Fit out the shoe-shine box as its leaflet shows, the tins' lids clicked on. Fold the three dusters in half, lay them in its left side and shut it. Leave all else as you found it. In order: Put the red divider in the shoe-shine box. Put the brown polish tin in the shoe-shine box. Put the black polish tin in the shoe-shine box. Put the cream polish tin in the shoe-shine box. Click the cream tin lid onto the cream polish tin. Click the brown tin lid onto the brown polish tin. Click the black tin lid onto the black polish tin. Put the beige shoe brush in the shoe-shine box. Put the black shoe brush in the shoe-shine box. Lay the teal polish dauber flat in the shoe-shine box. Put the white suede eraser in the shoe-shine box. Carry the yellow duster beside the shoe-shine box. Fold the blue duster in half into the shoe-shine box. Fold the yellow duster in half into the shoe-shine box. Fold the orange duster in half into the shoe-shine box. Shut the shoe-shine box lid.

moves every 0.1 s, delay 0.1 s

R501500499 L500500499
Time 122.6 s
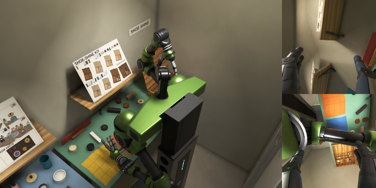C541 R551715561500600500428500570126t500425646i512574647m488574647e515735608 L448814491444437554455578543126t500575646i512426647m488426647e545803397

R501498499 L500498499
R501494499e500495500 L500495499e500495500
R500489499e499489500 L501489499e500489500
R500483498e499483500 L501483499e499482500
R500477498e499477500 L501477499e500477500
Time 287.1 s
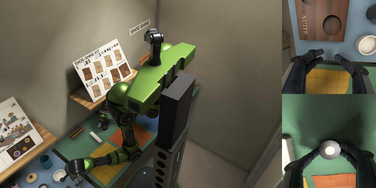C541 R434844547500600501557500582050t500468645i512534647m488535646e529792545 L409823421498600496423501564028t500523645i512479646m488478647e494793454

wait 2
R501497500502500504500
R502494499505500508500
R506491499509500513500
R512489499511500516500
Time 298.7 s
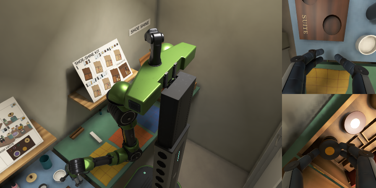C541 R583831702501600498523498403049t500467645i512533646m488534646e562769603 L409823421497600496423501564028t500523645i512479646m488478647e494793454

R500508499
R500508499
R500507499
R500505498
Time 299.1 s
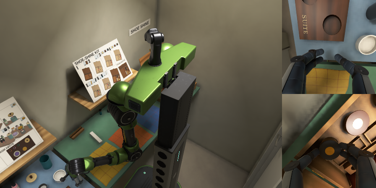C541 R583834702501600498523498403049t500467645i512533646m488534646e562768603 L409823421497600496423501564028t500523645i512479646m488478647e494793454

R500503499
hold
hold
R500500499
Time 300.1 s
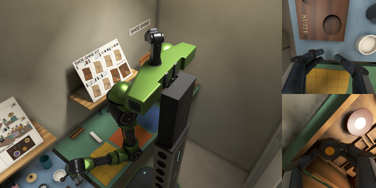C541 R583836702500600499521499402049t500467645i512533646m488534646e562769603 L409823421497600496423501564028t500523645i512479646m488478647e494793454

hold
hold
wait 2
R500500499
R500501499
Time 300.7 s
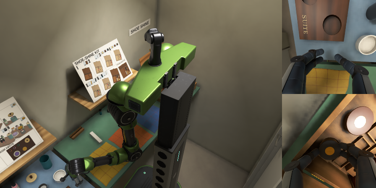C541 R583836702499600500520500402049t500467645i512533646m488534646e562770602 L409823421497600496423501564028t500523645i512479646m488478647e494793454

R500502499
R500502499
R500502499
R500504499
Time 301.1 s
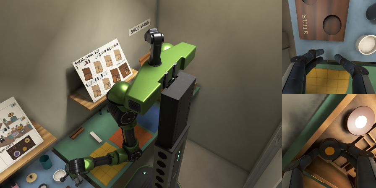C541 R583837702500600500520500402049t500468645i512533646m488534646e562769602 L409823421497600496423501564028t500523645i512479646m488478647e494793454

R500505498
R500506498
R500507498
R500508498
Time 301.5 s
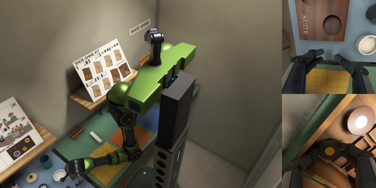C541 R583837702500600501520501402049t500468645i512533646m488534646e562769602 L409823421497600496423501564028t500523645i512479646m488478647e494793454

hold
hold
hold
R500509498
R500510498
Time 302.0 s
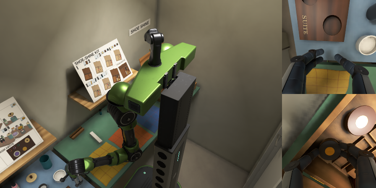C541 R583837702500600501520501402049t500468645i512533646m488534646e562769602 L409823421498600496423501564028t500523645i512479646m488478647e494793454

hold
R500509499
R500506499
R500503499
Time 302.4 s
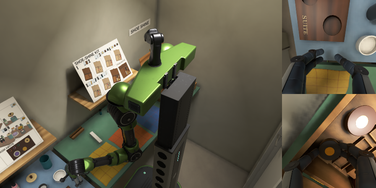C541 R583837701500600501520501402049t500467645i512533646m488534646e562769602 L409823420498600496423501564028t500523645i512479646m488478647e494793454

R500500499
R500496499
R500493499
R500491499
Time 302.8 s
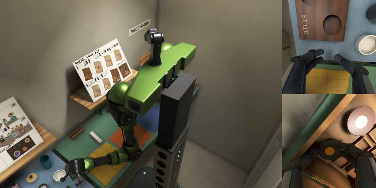C541 R583837701500600500520500402049t500467645i512533646m488534646e562770602 L409823421497600496423501564028t500523645i512479646m488478647e494793454

R500489499
R500490499
R500492499
R500495499
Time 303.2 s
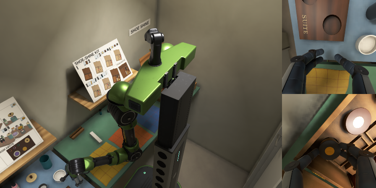C541 R583834702500600500520500402049t500467645i512533646m488534646e562770602 L409823421497600496423501564028t500523645i512479646m488478647e494793454

hold
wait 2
R501498498
R502498497
R502499497
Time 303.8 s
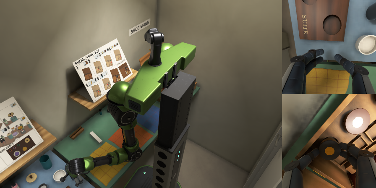C541 R583833702500600500520500402049t500467645i512533646m488534646e562770601 L409823421497600496423501564028t500523645i512479646m488478647e494793454

R501501498
R500503498
R500504499
R500505499
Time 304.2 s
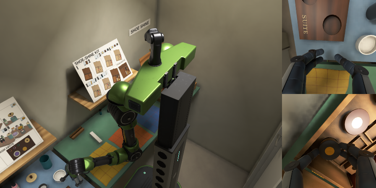C541 R583834701499600500520500402049t500467645i512533646m488534646e562770601 L409823421497600496423501564028t500523645i512479646m488478647e494793454

R500505499
R500505499
R500504498
hold
